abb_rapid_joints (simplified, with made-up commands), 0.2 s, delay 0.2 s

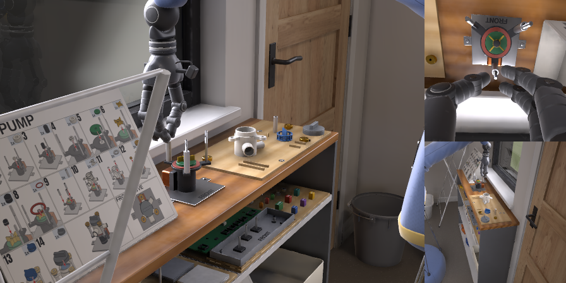R joints 121 0 -111 92 -66 32 91, 697 210 997, -3 2 -100, -5 100 3, 15, tips 0 -20 176, 15 18 178, -15 18 178. Torso joints 579. Camera -175 1274 1427, 54 -78 -32, -82 -57 0
MoveAbsJ [121.3,0.0,-110.9,92.5,-66.1,31.9,90.7], v10, fine, tool0;
g_MoveTo 15.2;
Set_thumb [0.0,-19.6,176.1];
Set_index [15.2,18.3,178.1];
Set_middle [-15.2,17.9,177.7];
Set_torso [579.0];

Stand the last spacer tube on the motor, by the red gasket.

MoveAbsJ [123.2,0.1,-109.8,91.3,-67.9,34.3,89.4], v60, fine, tool0;
Set_thumb [0.0,-19.2,175.9];
Set_index [15.2,18.0,177.9];
Set_middle [-15.2,18.0,177.6];
